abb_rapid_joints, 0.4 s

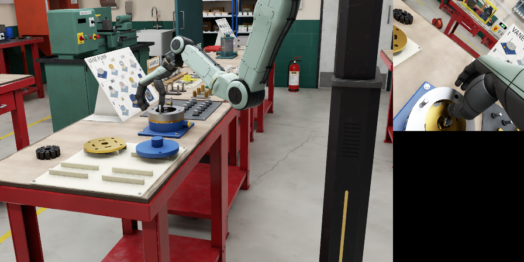R joints 29 16 102 21 -86 -28, 611 -197 87, 1 2 -100, 100 7 1, 47, tips 19 23 149, 27 88 150, 5 89 150, -16 89 145. Torso joints 709. Base. Camera -105 1245 490, 33 -89 -30, -94 -34 -2
MoveAbsJ [29.4,15.9,102.2,20.6,-86.0,-28.5], vmax, fine, tool0;
g_MoveTo 46.6;
Set_thumb [19.2,22.8,149.2];
Set_index [26.7,88.4,149.9];
Set_middle [5.4,88.6,150.1];
Set_ring [-16.2,88.7,144.9];
Set_torso [709.3];
Set_base [0.0,0.0,0.0];

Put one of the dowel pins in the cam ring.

MoveAbsJ [29.4,18.0,105.7,20.5,-91.3,-26.5], vmax, fine, tool0;
g_MoveTo 45.9;
Set_thumb [19.2,23.8,149.2];
Set_index [26.6,88.6,149.9];
Set_middle [5.5,88.8,150.2];
Set_ring [-16.2,88.6,144.9];
